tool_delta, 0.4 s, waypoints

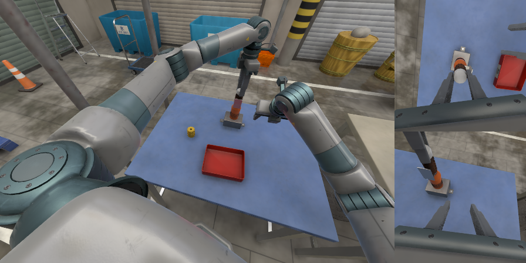R 298 458 464, 13 83 55, 97 0 -23, 57. L 216 417 615, 0 100 0, 7 0 -100, 36. Base. Camera 648, 0 76 64, 100 0 0

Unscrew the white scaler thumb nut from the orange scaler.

R500500500500500500500 L499500499500500498516 B500500500
